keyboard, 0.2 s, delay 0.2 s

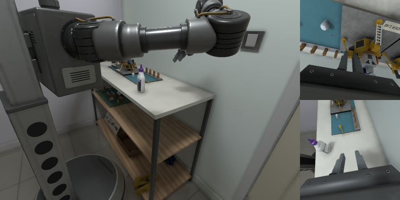R 160 126 809, -35 76 56, 81 -6 59, 31. L -149 229 1183, 44 85 29, -55 0 84, 14. Camera 1146, 2 43 90, 100 -4 0

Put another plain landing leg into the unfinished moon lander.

L> r1 z15
